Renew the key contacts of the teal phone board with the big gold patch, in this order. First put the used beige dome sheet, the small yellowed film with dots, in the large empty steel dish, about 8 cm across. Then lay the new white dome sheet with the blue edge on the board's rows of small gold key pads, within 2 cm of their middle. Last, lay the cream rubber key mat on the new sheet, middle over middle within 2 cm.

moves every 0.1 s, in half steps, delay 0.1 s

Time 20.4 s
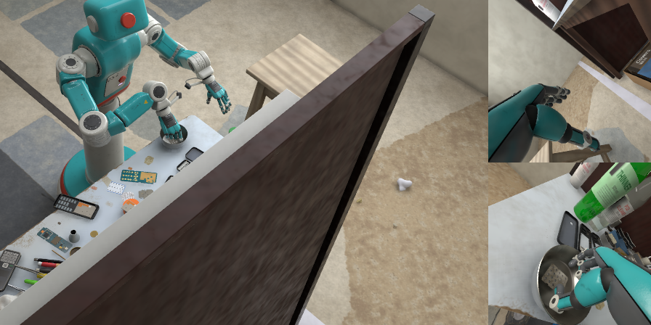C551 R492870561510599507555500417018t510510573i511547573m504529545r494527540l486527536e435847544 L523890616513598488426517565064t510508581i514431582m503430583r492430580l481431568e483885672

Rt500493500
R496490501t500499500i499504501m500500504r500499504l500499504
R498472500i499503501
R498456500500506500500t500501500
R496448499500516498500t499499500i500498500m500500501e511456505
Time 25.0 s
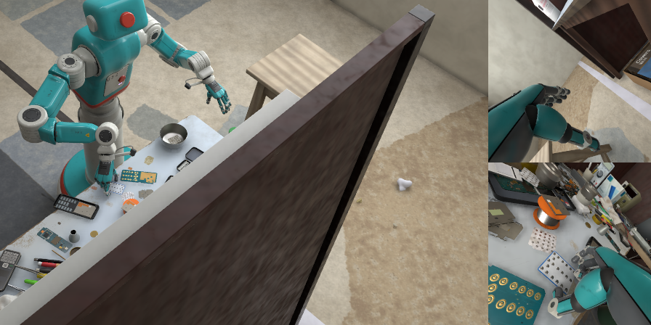C551 R451875514523597496475502403025t510507572i511555572m504529549r494526544l486526540e395842540 L523890616513599488426517565064t510508581i514431582m503430583r492430580l481431568e483885671

Rt500501500i500499500
Rt500505500i500496500m500500499r500500499l501500498
Rm500500498r500500498
R498508500
Rt500505500i500497500m500500498r500500498l500500498
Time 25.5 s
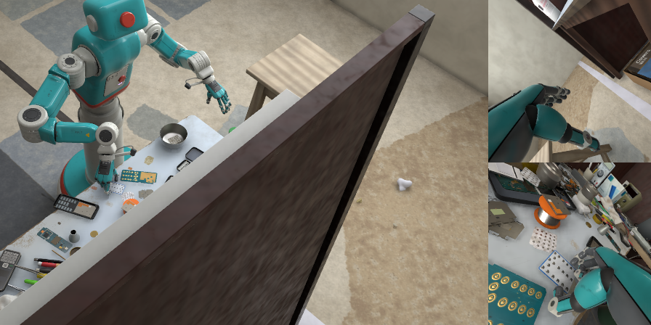C551 R451875514523597497475502403022t511508572i511550572m504529547r494526542l486526538e395842540 L523890616513598488426517565064t510508581i514431582m503430583r492430580l481431568e483885671

hold
hold
Rt499505500i500498500m500500498r500501499l500501499
hold
hold
Rt499506500r499501499
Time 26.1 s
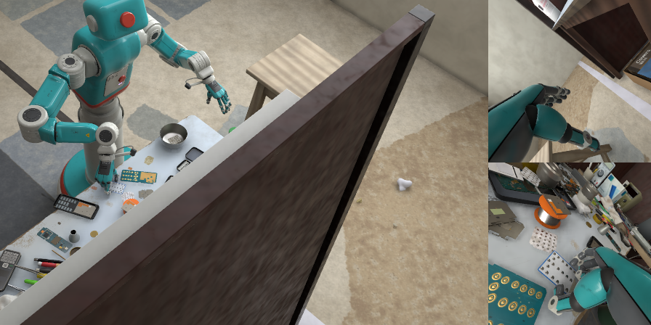C551 R451875514523597497475502403020t511509571i511549572m504529545r494527540l486526536e395842540 L524890616513598488426517565064t510508581i514431582m503430583r492430580l481431568e483885671

hold
hold
R498504500
R498500500
R498496500
R496492499
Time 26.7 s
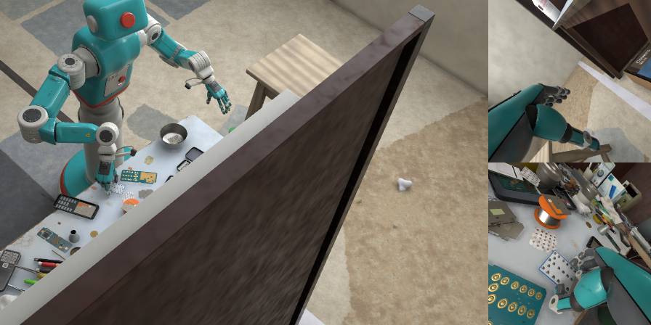C551 R451875514522597497475502403018t510510572i511549572m504529544r493528539l486527536e395842540 L524890615513599489426517565064t510508581i514431582m503430583r492430580l481431568e483885671

R498484502i500497500
R497478503t501503500
R499472504500494500500t501502500i500498500
R504470509498486500500t501502500i500498500e498486500
R520478529498480500500t500503500i500496501m500500505r500499504l500499504
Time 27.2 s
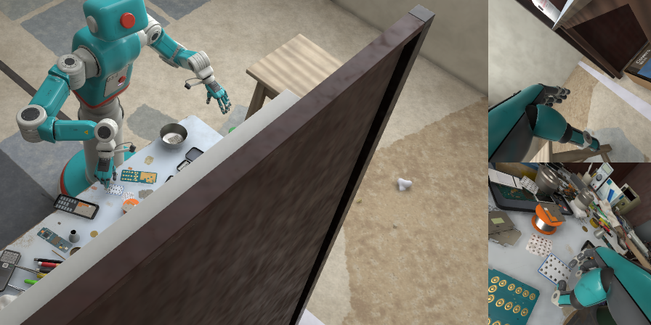C551 R451870514523597497478502403012t511516572i511546572m504529544r493528539l486527536e394841540 L523890615513598489426517565064t510508581i514431582m503430583r492430580l481431568e483885672

R534490551498476500500t500503500
R532496550498480500500t500503501i500496501
R516498528t501503500i501495500
R504500509500496500500i501495500
Rt500503500i500495500
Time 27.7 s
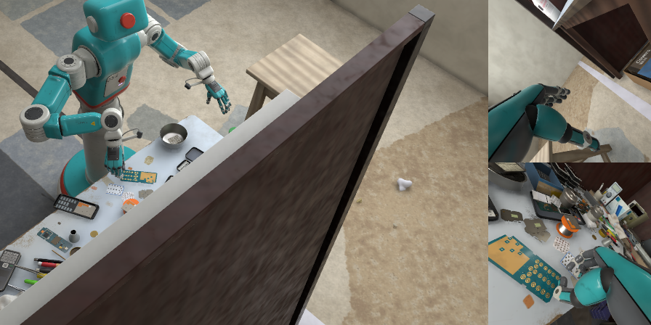C551 R457868523523597499492501400004t511520572i512540573m504529549r493527543l486526540e397840540 L523890615513598489426517565064t510508581i514431582m503430583r492430580l481431568e483886672

Ri500495500
Rt500503500i501495499
Rt500504500i501496499
R498496500500502500500t500496500i499505500
R487488483500508500500t499484501i497522500
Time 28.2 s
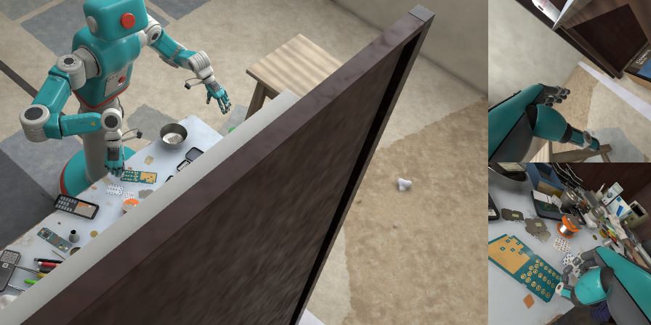C551 R457869522523597499493501400000t511524572i513534573m504529549r493527543l486526540e397840540 L523890615513598489426517565064t510508581i514431582m503430583r492430580l481431568e483886672

R477480464502514500500t498482500i497522500
R472484453502512500500t499487499
R473494455
R481500473
hold
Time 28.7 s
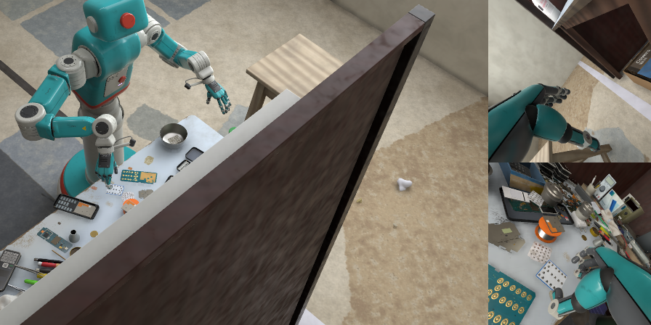C551 R452866513523597499485502401027t510506572i510556573m504529549r493527543l486526540e394839540 L523890615513598489426517565064t510508581i514431582m503430583r492430580l481431568e483886672

hold
hold
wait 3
R498516502500502500500
R495534503
R497538503500502500500
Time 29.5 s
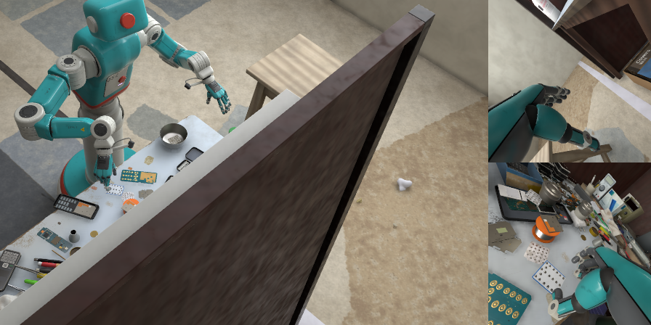C551 R451867512522597498485502401027t510505572i510557573m504529549r493527543l486526540e393840541 L523890615513598489426517565064t510508581i514431582m503430583r492430580l481431568e483886672

R500532502
R500524502500502500500
R498516502
R500510502
R500508502
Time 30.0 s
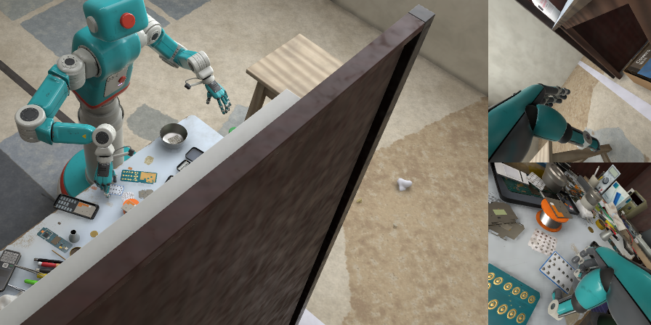C551 R451875512522597498483502401027t510505572i510556572m504529549r493527543l486526540e393842541 L523890615513598489426517565064t510508581i514431582m503430583r492430580l481431568e483886672

R500508502500500500500
Rt500504500i500495501
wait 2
Rt500504500i501495501
hold
Ri501495501
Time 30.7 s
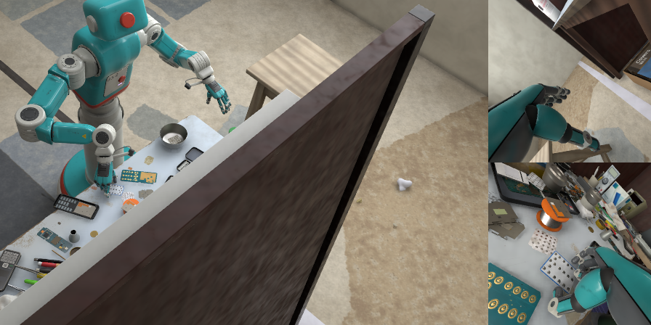C551 R451875512523597497483501401024t511507572i510554572m504529549r493527543l486526540e393842541 L523890616513599488426517565064t510508581i514431582m503430583r492430580l481431568e483886671

Rt499499501i500495501
hold
Ri500495501
Rt499499500i500495500
hold
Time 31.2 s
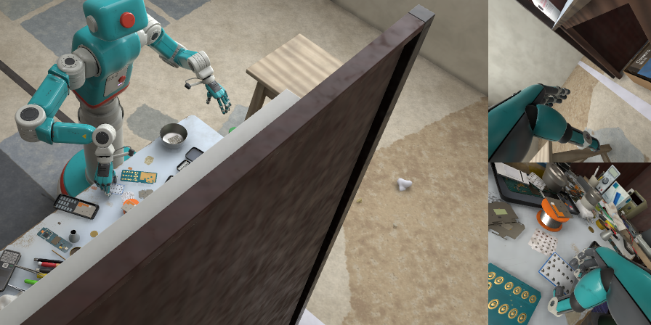C551 R451875512523597498483502401021t511508572i511548572m504529549r493527543l486526540e393842541 L523890616513598488426517565064t510508581i514431582m503430583r492430580l481431568e483886671

Rt499502500i500499500
Rt500505500i501497499m500500498r500500499l501500498
Rr500500498
Rm500500498
Rm500500498r500500498l500500498
hold
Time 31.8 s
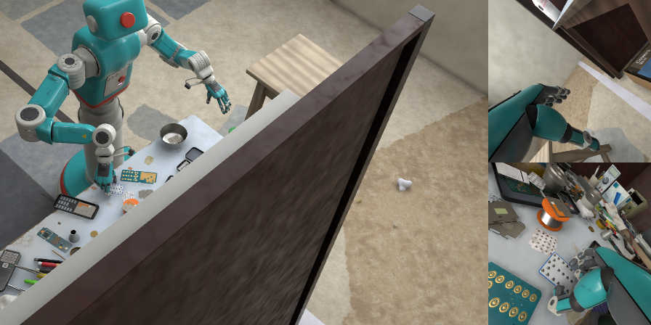C551 R451875513523597498483502401020t511508572i511548572m504529547r493527541l486526537e393842541 L523890616513598488426517565064t510508581i514431582m503430583r492430580l481431568e483886671

hold
R498504500t499503500m500500498r500501499l500501499
R498500500
R498496500
R498492500
R498484502
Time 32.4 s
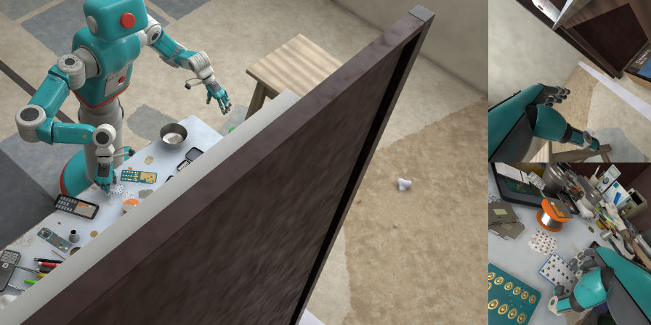C551 R451875512522597498483502401020t510509572i511548572m504529544r493527540l486527536e393842541 L524890615513599489426517565064t510508581i514431582m503430583r492430580l481431568e483886671

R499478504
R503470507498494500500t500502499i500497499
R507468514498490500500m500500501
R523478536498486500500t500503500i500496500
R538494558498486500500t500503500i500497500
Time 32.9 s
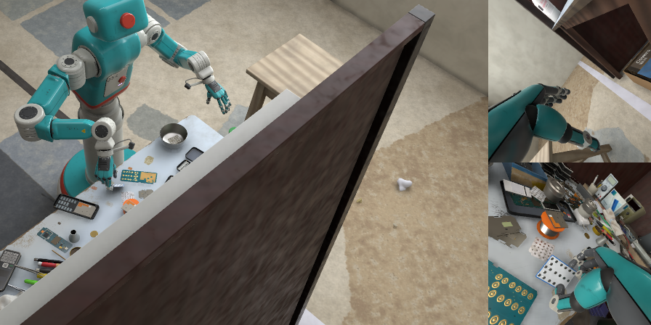C551 R452869514523597498488501401017t510511572i511546572m504529545r493527540l486527536e393840541 L523890615513598489426517565064t510508581i514431582m503430583r492430580l481431568e483886672

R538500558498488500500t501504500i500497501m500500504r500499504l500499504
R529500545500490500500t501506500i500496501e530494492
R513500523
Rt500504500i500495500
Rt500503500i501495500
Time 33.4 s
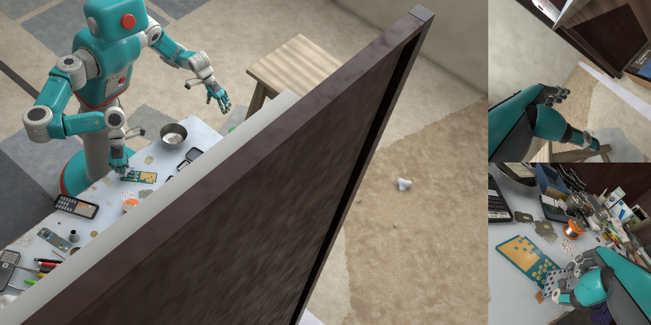C551 R459869525523597499496500400007t511517572i512540573m504529548r493526544l486526540e399840539 L523890615513599489426517565064t510508581i514431582m503430583r492430580l481431568e483886672

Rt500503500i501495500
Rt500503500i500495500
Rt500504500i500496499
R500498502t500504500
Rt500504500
